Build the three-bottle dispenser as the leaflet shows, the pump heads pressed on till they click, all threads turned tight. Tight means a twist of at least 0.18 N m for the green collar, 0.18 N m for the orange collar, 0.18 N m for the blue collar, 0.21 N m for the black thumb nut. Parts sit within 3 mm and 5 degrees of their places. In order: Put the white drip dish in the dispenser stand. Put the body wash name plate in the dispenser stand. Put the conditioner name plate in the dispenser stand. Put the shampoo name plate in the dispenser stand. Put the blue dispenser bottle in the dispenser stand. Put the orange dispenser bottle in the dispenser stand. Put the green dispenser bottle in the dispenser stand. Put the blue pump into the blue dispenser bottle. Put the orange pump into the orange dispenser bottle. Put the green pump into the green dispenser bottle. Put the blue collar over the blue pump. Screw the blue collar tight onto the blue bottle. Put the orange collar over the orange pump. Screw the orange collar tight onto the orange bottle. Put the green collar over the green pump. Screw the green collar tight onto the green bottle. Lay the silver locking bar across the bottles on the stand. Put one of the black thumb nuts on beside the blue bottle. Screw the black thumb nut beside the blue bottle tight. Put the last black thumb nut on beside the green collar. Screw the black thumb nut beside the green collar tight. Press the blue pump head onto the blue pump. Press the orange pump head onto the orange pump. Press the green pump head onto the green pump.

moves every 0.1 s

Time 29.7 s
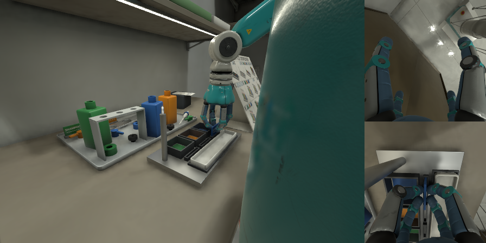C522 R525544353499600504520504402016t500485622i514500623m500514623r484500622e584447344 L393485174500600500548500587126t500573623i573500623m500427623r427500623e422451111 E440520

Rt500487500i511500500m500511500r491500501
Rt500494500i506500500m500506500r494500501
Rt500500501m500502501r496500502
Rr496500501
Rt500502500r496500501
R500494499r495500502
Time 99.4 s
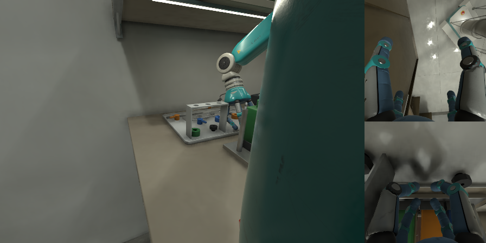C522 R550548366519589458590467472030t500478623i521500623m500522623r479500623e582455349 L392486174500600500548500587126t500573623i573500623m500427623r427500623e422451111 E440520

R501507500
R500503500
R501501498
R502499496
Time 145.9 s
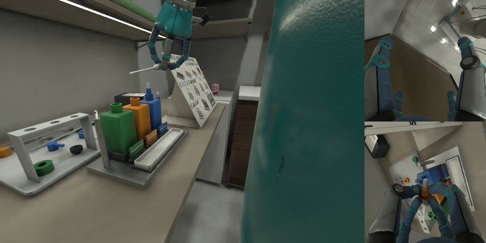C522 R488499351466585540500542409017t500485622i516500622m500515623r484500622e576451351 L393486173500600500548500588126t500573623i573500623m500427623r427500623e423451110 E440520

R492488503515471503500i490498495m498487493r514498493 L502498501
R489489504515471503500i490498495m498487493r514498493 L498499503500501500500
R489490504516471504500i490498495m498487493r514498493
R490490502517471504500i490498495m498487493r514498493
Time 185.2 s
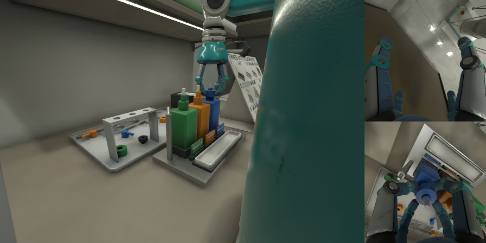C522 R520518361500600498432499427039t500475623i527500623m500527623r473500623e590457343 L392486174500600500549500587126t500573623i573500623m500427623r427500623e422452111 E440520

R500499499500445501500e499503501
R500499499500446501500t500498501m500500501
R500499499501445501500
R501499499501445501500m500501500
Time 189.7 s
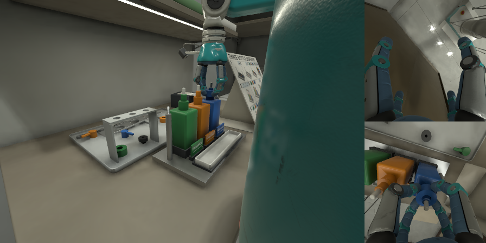C522 R520518361500600499595500532028t500481623i521500623m500523623r480500623e591458344 L392486174500600500549500587126t500573623i573500623m500427623r427500623e422452111 E440520

R501498499500555499500
R501499499501556500500e500503500
R500499500501555500500
R500499500500555500500
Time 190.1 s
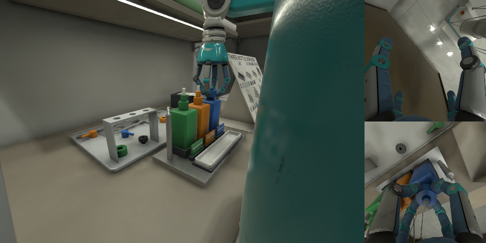C522 R520518361500600499588500452028t500481623i521500623m500523623r480500623e591458343 L392486174500600500549500587126t500573623i573500623m500427623r427500623e422452111 E440520

R500499500499555499500
R500499500500555499500
R500499500500556499500e499502501
R500499499500556500500
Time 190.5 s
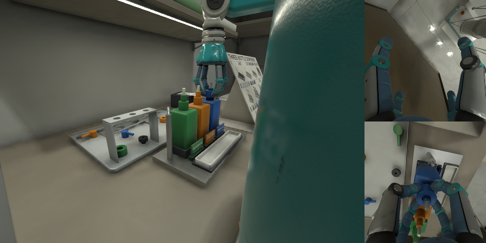C522 R520518361500600499523499403028t500481623i521500623m500523623r480500623e590457344 L392486174500600500549500587126t500573623i573500623m500427623r427500623e422452111 E440520

R500498500501555500500
R501499500500555499500i486501494m501486494r512501494
R500499500500555499500
R500499500500555500500i485501494m501486494r513501494e501502500
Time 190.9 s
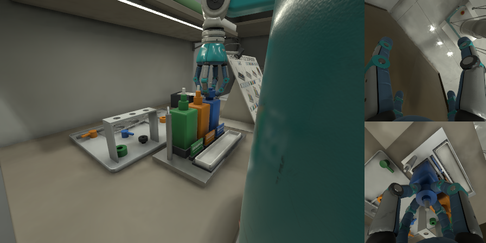C522 R520518361500600499445499416028t500481623i521500623m500523623r480500623e590456344 L392486174500600500549500587126t500573623i573500623m500427623r427500623e422452111 E440520

R500499500500556500500i485501494m501486494r513501494
R501499500500555500500t500510496i485501494m501485494r513501494
R501499500500552499500i484501493m501485494r514501494
R501499500500533499500i484501493m502485494r514501494
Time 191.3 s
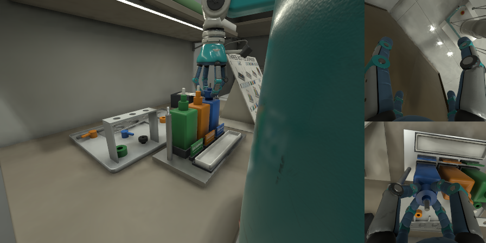C522 R520519361500600499402500482028t500481623i521500623m500523623r480500623e590456343 L392486174500600500549500587126t500573623i573500623m500427623r427500623e422452111 E440520

R500498500i484501493m502484493r514501493
Ri483501493m502484493r514501493
Rt500511495i483501493m502484493r515501493
Rt500508496i487501495m501488495r511501495
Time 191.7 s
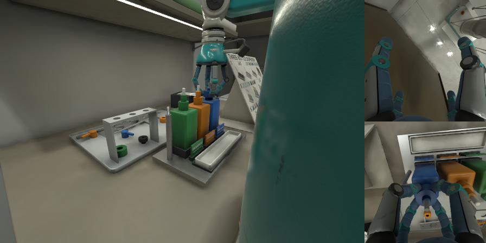C522 R520519361500600499400500492028t500481623i521500623m500523623r480500623e590456344 L392486174500600500549500587126t500573623i573500623m500427623r427500623e422452111 E440520

Rt500503499i496500499m500496499r504500499
R501499500500498500500t500499500i501500500m500501500r499500500
R501499500500494501500t500498500i502500500m500502500r498500500
R500499500500488501500t500497500i503500500m500503500r497500500
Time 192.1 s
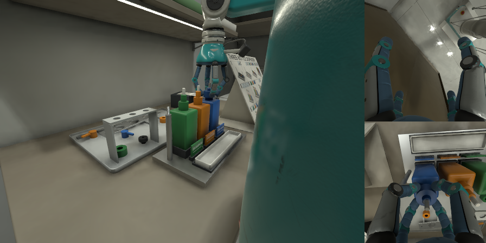C522 R520519361500600499401500488032t500479623i523500624m500525623r478500623e590456343 L392486174500600500549500587126t500573623i573500623m500427623r427500623e422452111 E440520

R500499499500471500500t500496500i504500500m500504500r496500500e500504501
R500499499500454500500t500493500i505500500m500505500r495500500
R500498500500447501500t500495500i503500500m500502500
R501498499500446501500
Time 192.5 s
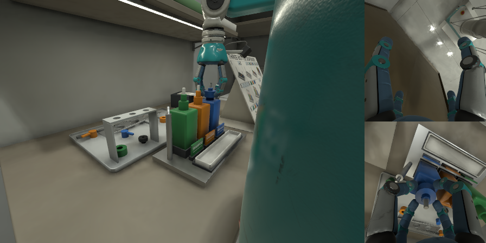C522 R520518361500600499424499436042t500473623i527500624m500529623r473500623e590457344 L392486174500600500549500587126t500573623i573500623m500427623r427500623e422451111 E440520

R501499499500444501500m500499500
R500499499500445501500e502503500
R500499500500445501500
R500499500500445501500
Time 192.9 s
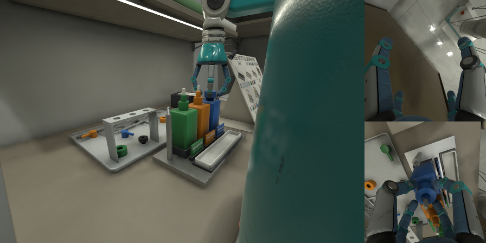C522 R520518361500600499496499400042t500472623i528500624m500528623r472500623e590458344 L392486174500600500549500587126t500573623i573500623m500427623r427500623e422452111 E440520

R501499499500445500500
R501499499500444501500
R501499500500445501500e501503500
R501499500500445501500
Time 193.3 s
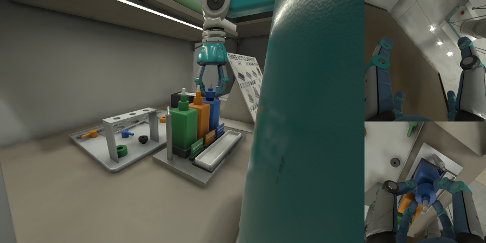C522 R520519360500600498570499429042t500472623i528500624m500528623r472500623e590457344 L392486174500600500549500587126t500573623i573500623m500427623r427500623e422452111 E440520

R500498500500444501500
R501499500500446500500
R501499500500445501500e501503500
R501499500500445501500
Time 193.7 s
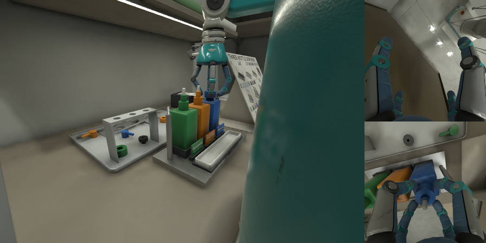C522 R520518360500600499600500503042t500472623i528500624m500528623r472500623e591458344 L392486174500600500549500587126t500573623i573500623m500427623r427500623e422452111 E440520

R500499500500445501500
R500499500500445501500
R500498500500445501500e501503500
R501499500500445501500
